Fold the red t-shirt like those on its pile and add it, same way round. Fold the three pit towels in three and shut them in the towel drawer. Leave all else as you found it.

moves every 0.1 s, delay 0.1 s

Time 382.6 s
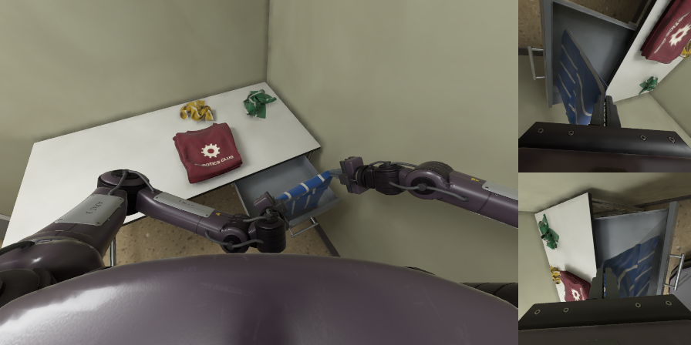C558 R569640336471577557534564431002e631554243 L512640308509572569440449561002e420594291 E500557

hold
R499505500 L499505500499500500500
R498510502 L498510501
R498512502 L497512501499500501500
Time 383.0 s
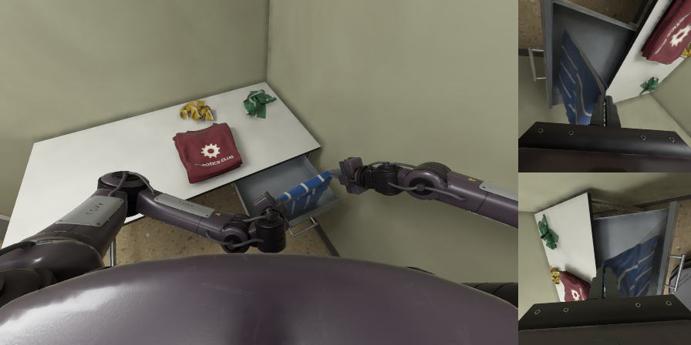C558 R569642337471577557534564431002e631554244 L511642309509573568440449562002e420594291 E500557

R498511502501501500500 L497512502
R497511502 L497512502499499501500
R497510503500500500500 L498511502499500501500
R496508505 L497508505499500502500
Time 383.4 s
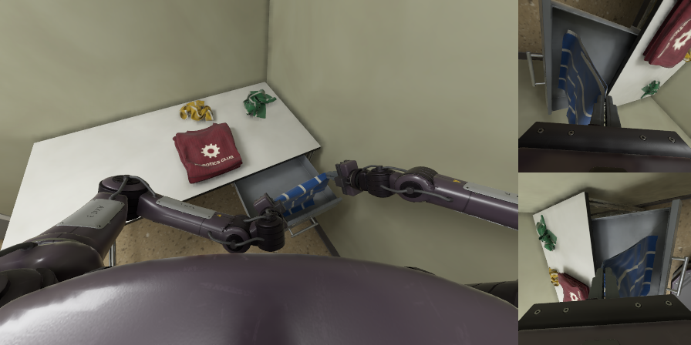C558 R568648339472577558534564431002e630555249 L511648310507574567441449562002e419597288 E500557

R494505508 L494505508499500502500
R494504510 L493505509499500501500
R494503510499500499500 L494505509499500501500
R494503509 L494504509499500502500
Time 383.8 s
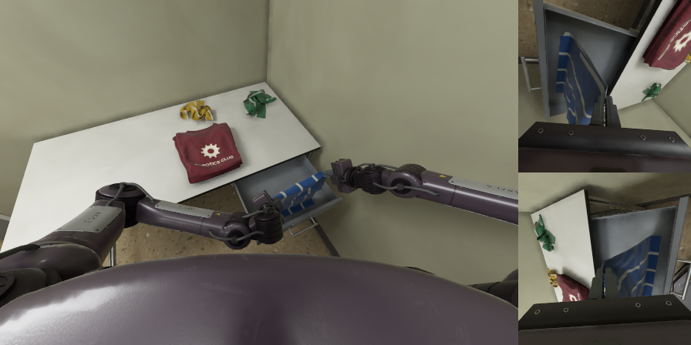C558 R566651343472577557534564431002e628556256 L509651314505575566442449563002e417600284 E500557

R494504509 L494504509499500502500
R494505508499500500500 L494505509499501502500
R494504509 L494505509
R494503510 L494504509499500501500
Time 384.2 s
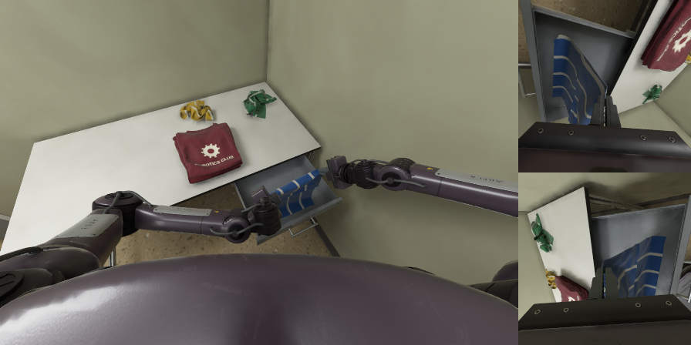C558 R563653347472578556534563430002e626557262 L506653319503577564444448565002e415603280 E500557

R494504510500500499500 L494504509499500502500
R494504509499500499500 L494505509499500502500
R494504509e492500517 L494505509499500502500
R494504509 L494504509499500502500
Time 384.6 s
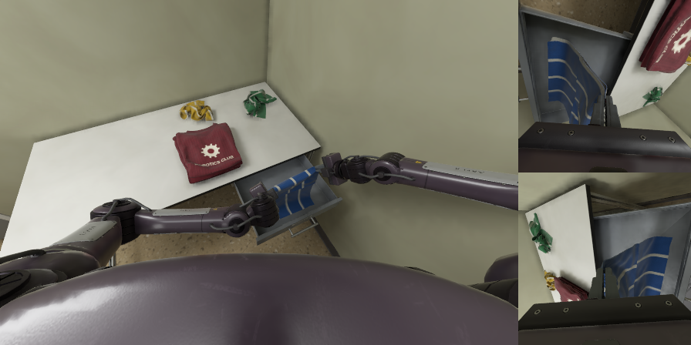C558 R561655352472579555535562429002e623557268 L504655324501578563446448566002e415606276 E500557

R494503509 L494504509499500501500
R495504509499501499500 L494504509499500501500
R494504509 L494504509499500502500
R494504510 L494504510499501502500
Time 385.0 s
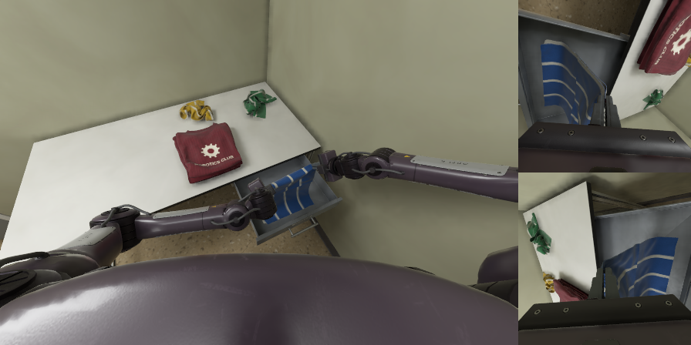C558 R559657357473579555535561429002e620558274 L502657328499579561447448567002e415609272 E500557

R494504509 L494504510499500501500
R494503509499500500500 L494504509499500501500
R495503509 L494504509499500502500
R494504509 L494504509498500501500
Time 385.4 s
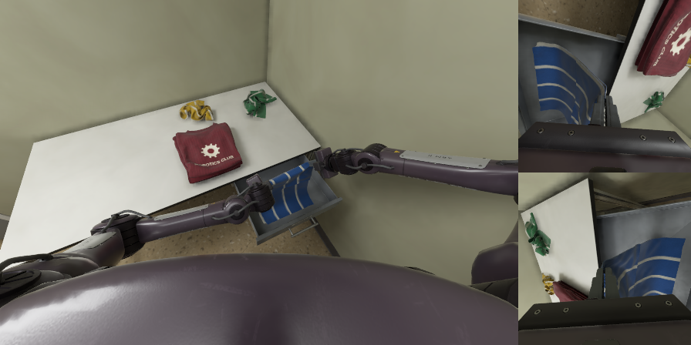C558 R557659361473580554535560428002e617559278 L499660333497580560449448568002e416611269 E500557

R494504509500500499500 L494504509498500501500
R494503510499500499500 L494505509499500502500
R494503510 L494504509
R494504509 L494504509499501501500
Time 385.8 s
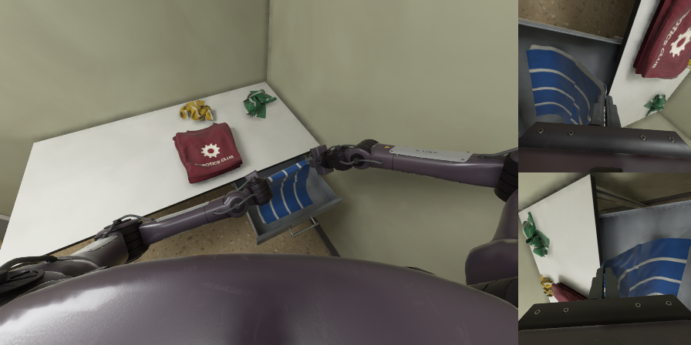C558 R554662366474581553535559427002e613561283 L497662337495581558450448569002e418613267 E500557

R494504509500500499500 L494504509498501501500
R494503509 L494504509499500502500
R495503509499500499500 L494504509499500502500
R495504509 L494504510
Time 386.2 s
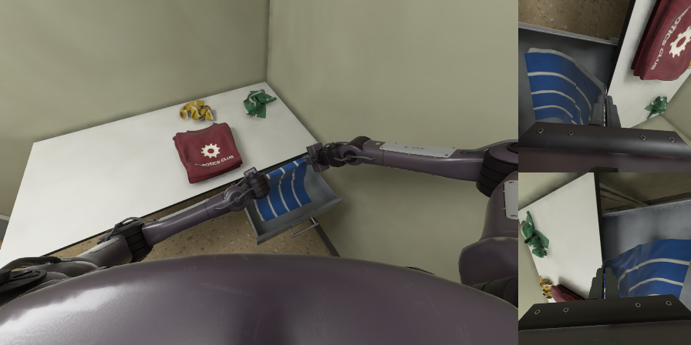C558 R552664371474581552536558427002e609563287 L495664342493582556451448570002e420615266 E500557

R494503509e487502512 L494504508499500501500
R496502505 L496502504
R498499501500500500500
L499499499
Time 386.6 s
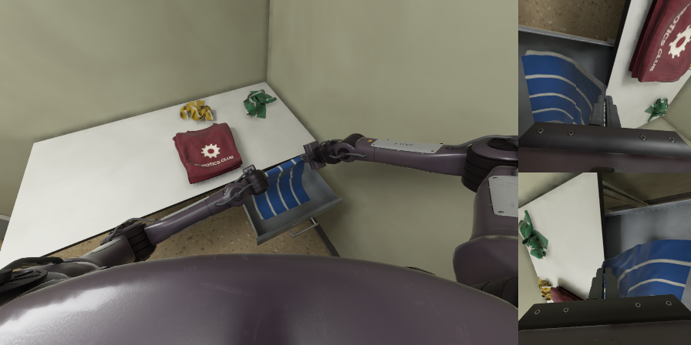C558 R551666373475582552536558427002e607563289 L494666344493583555452449571002e421615265 E500557

hold
hold
hold
hold
